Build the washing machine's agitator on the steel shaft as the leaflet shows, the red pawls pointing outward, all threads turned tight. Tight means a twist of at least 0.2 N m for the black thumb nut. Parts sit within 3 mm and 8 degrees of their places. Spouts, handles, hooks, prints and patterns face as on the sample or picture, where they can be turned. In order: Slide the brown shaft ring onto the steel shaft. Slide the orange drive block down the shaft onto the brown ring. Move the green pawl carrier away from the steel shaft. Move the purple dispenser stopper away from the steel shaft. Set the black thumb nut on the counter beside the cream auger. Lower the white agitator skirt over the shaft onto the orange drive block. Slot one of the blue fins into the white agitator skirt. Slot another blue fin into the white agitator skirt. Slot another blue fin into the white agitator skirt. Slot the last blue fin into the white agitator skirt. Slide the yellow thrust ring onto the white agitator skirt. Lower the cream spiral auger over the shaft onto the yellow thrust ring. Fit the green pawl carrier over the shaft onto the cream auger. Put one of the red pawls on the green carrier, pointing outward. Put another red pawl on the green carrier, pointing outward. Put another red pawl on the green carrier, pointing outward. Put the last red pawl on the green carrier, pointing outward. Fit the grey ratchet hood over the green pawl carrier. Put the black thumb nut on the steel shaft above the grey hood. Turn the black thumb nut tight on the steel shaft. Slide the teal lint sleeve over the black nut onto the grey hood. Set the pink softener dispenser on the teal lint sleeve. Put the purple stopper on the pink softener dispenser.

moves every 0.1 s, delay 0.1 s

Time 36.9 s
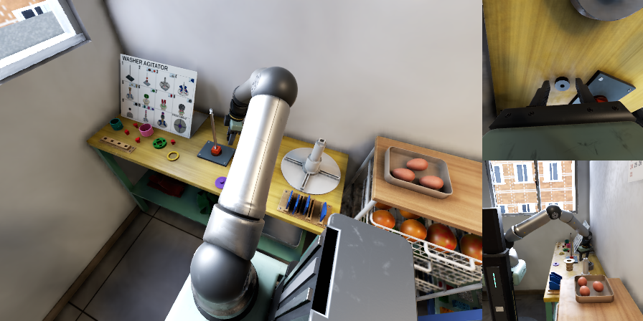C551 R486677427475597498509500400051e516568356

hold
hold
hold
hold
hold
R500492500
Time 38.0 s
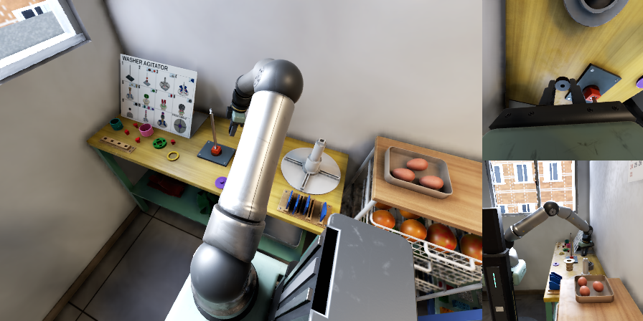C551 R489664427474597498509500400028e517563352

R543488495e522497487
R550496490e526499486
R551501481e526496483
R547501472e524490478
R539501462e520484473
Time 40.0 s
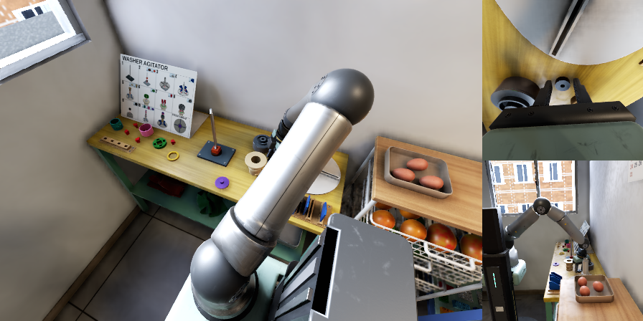C551 R529677394474597498509500400051e541557331

hold
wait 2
R500491500
R501481500
R502469499500500499500
R505460499500500498500
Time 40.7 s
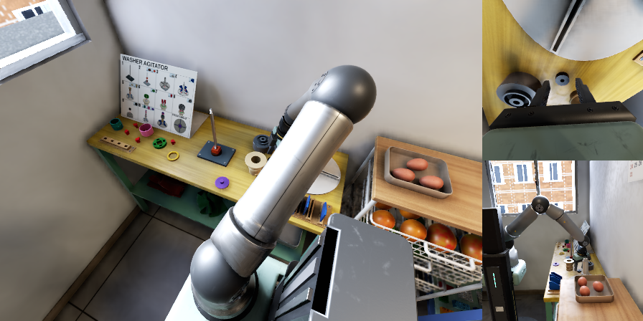C551 R529669394475597498509500400051e539552328

R511451498500500496500
R517446496501500494500
R523446494501500494500
R529449493500500494507
R535452493500499494500
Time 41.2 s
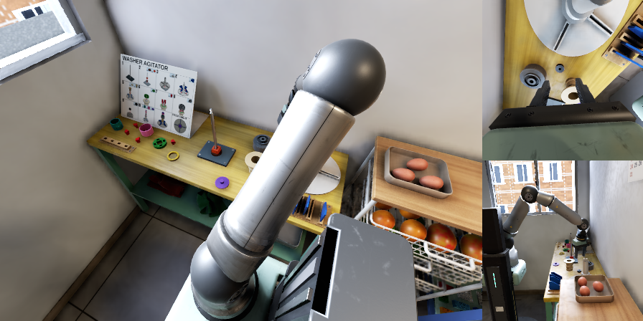C551 R540641391484599499509500400056e530538315

R538455491500499494500
R542462490500500494500e499492484
R544470490501500493500e502495487
R540481490501500494500
R533493492500500495500
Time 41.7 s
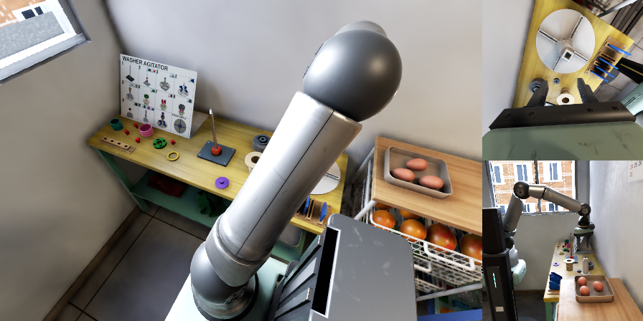C551 R562622386496600500510500400058e529534308

R523509495500500496500
R514521497
R507522499500500499500
R502516500
R499508500
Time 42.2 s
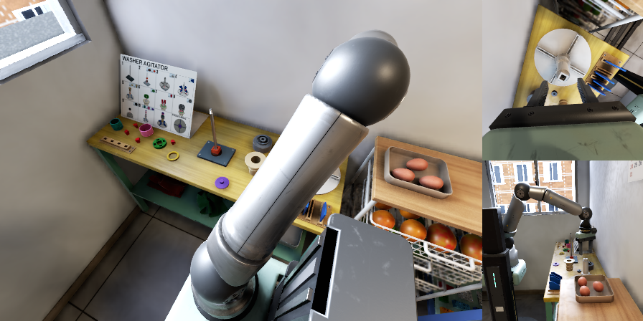C551 R569629384500600500510500400058e532536309

R500503500
hold
hold
R500508500
R500516500
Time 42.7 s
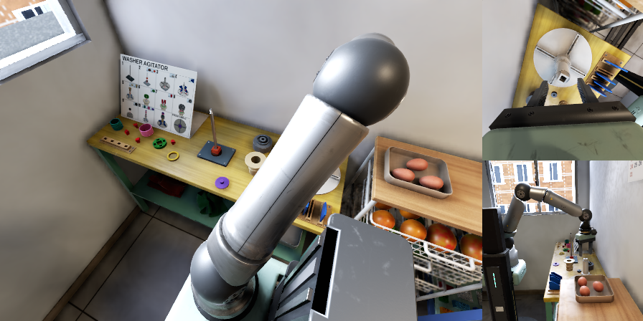C551 R569631384500600500510500400058e532537309

R500521500
R500523500
R500520500
R500514500
R500507500
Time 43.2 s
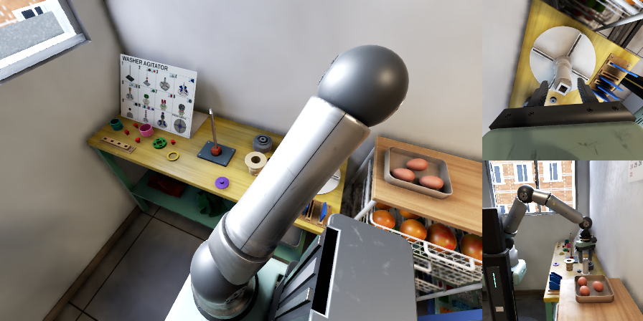C551 R569642384500600500510500400058e535540312

hold
hold
R500500500500500500466
hold
hold
hold
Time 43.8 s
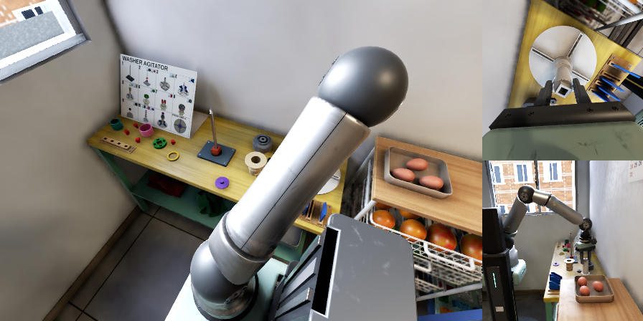C551 R569643384500600500510500400035e536540313

hold
hold
R500491500
R499481500
R496469500
R491460502e488488489
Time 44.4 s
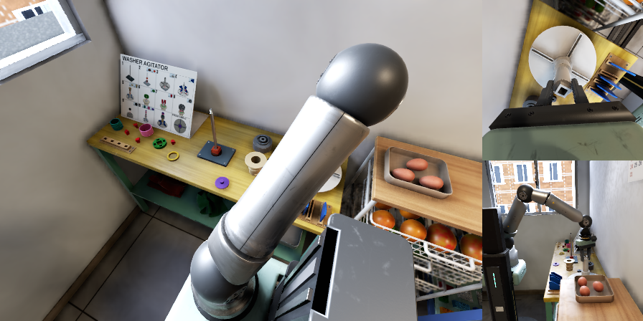C551 R568636384500600500510500400035e533538311

R482454505500499500500
R473453506500498500500
R464455508
R459458509
R457461510500499500500
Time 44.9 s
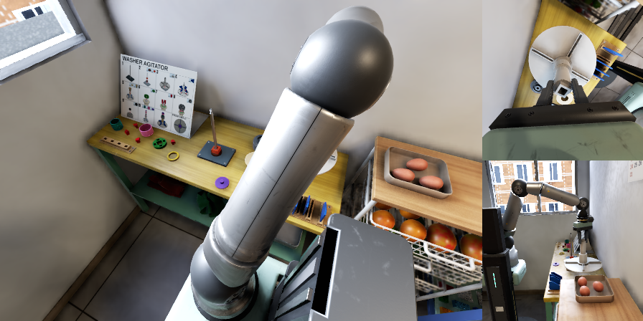C551 R553611388500600500512500401035e521530306

R457462510500498500500
R456462510
R455463510500498500500
R454465510
R452468511501499500500e488498501
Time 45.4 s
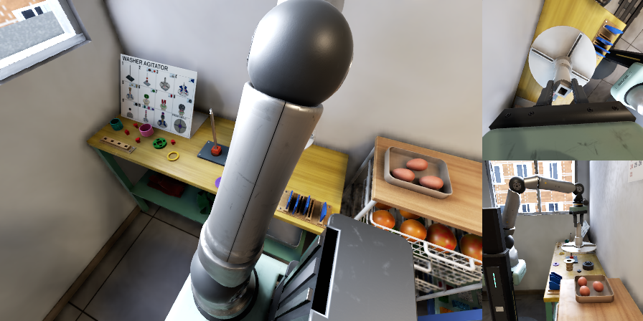C551 R528591393500600499515499401035e510526305

R450472511501499500500
R449475511500498500500
R447477512
R446481512500499500500
R446483512500499500500
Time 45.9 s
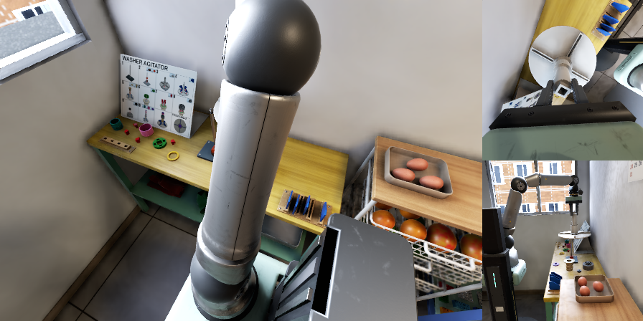C551 R499577400501600500517500401035e503526310

R446485512500498501500
R450489511
R458494509
R469505507e496505513
R480515505501499500500
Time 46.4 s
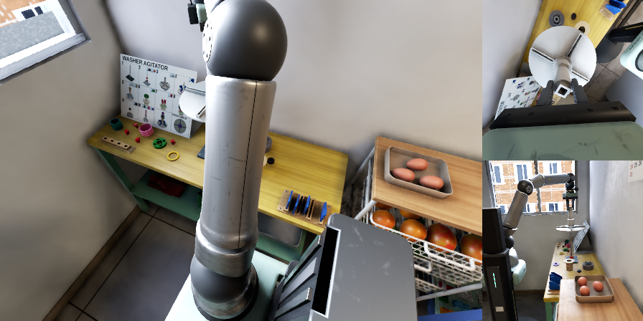C551 R475573405500600500519500402035e499530320

R491517502
R497513500500500500500
R500507500
hold
hold
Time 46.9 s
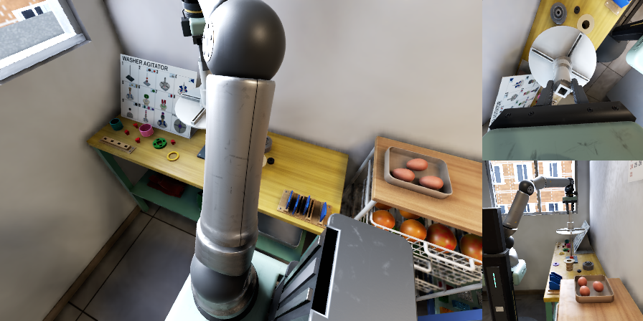C551 R472580406500600500519500402035e499530320

hold
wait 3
R501504500
R501509500
R500516500
R500524500
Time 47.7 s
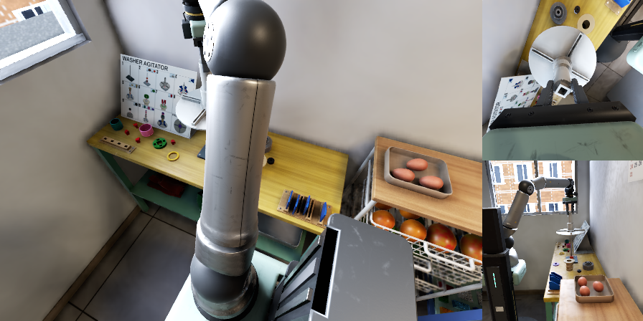C551 R472582406500600500519500402035e499530320

R500532500
R500537500
R500540499
R501542500
R500541500e507506509
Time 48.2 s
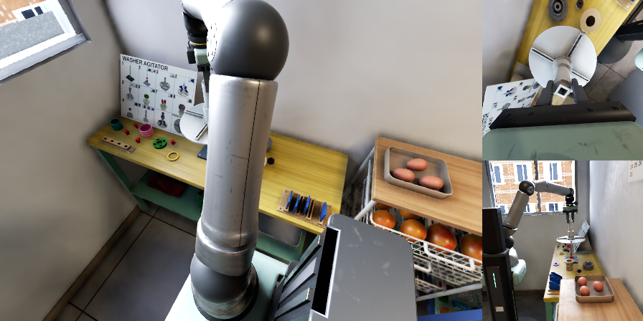C551 R472602406500600500519500402035e500531321

R500540500
R500537500
R500532499
R500524499
R500516500
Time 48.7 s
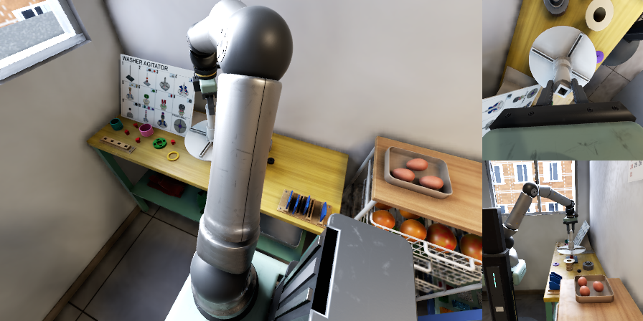C551 R472623406500600500519500402035e502534326

R500511500
R500509500
R500509500
R500510500
R500510500
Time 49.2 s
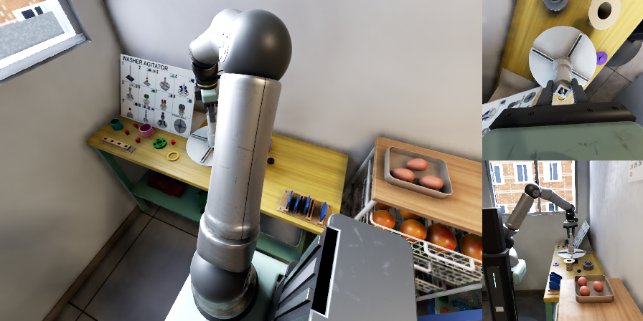C551 R472629406500600500519500402035e503535328

R500510499
R500509500
R500506500
R500503500
hold
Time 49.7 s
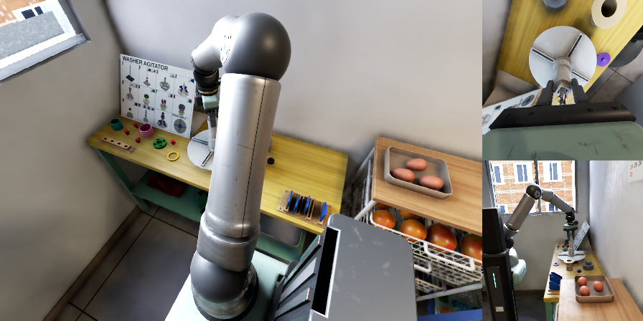C551 R472634406500600500519500402035e503537330

hold
hold
R500504500
R500509500
R500509500
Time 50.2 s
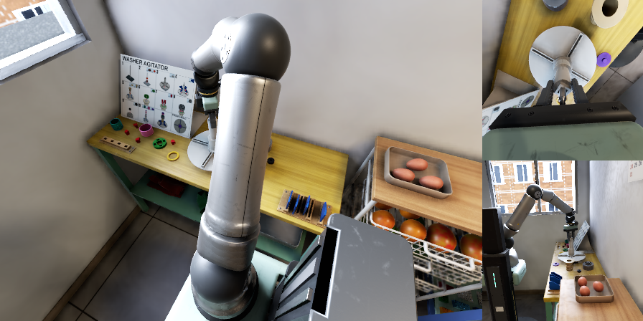C551 R472636406500600500519500402035e503537331

R500507500
hold
hold
R500501500500500500517
R500500500
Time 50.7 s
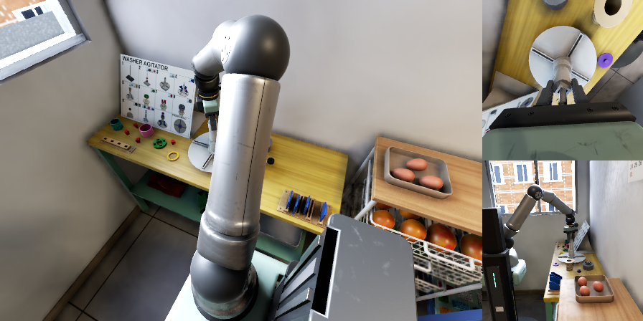C551 R472638406500600500519500402036e503538332

hold
hold
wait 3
R500491499
R500481499
R500471500
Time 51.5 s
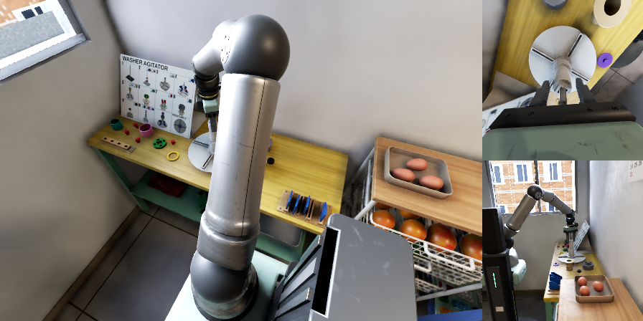C551 R472635406500600500519500402052e503536330

R500465501500502500500
R501457500500506499500e498491486
R503452498500511498500
R511460493500518497500
R519474487500523497500
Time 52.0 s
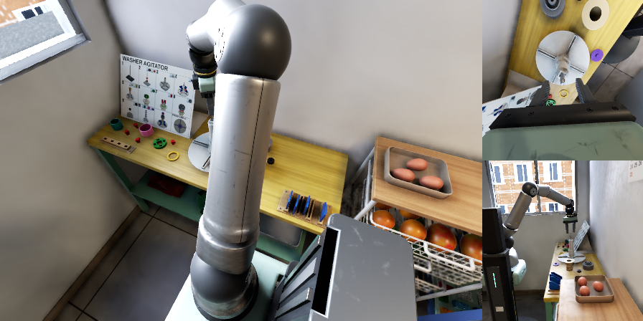C551 R473613405502600501507500400052e500531321

R530493480499525496500
R539507473498526496500
R544514469498527496500
R547517467498527495475
R547519466498527496500
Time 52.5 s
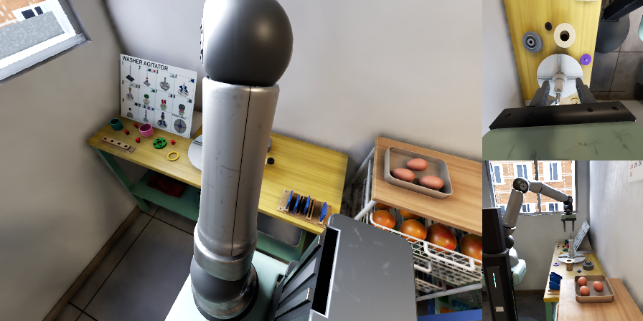C551 R493613392509600496458500409052e498525308

R547519466497528496500
R548518466497528496500
R546519467497527497500e508499491
R546518466496527497500e511500495
R547519466495528497500e512501498
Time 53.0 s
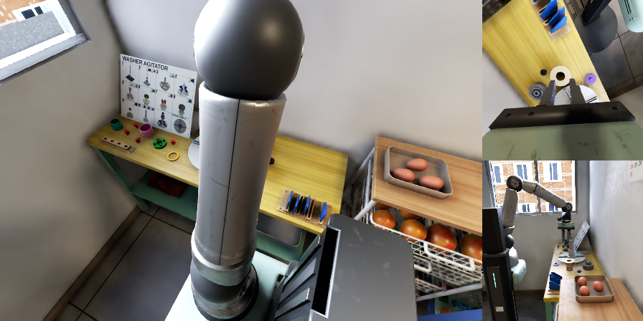C551 R519624373510598485418500443027e501523302

R546519466496528498500
R545518466496527499500
R545518466495527499500
R545519466495527499500
R545518466495527499500
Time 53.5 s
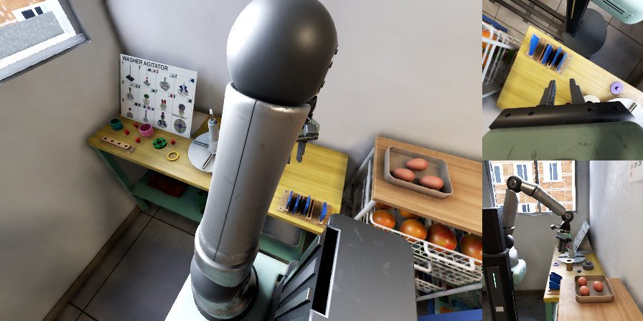C551 R544634353501596473400499493027e510526304

R544518467495527500500
R542520469496524500500e530512505
R538522472497519500500
R527526480498512500500
R515530490499506500500
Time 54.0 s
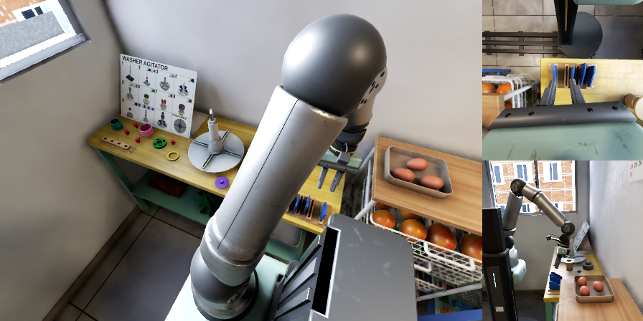C551 R566645336488594469407500536027e525532307

R507525496500503500500
R502517499
R500508500
hold
hold
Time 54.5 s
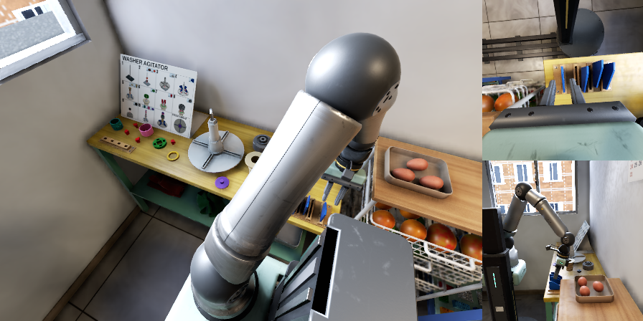C551 R569655334486594469408500540027e530536310

R499509500
R499518500500501500500
R500524500
R500525500
R500522500
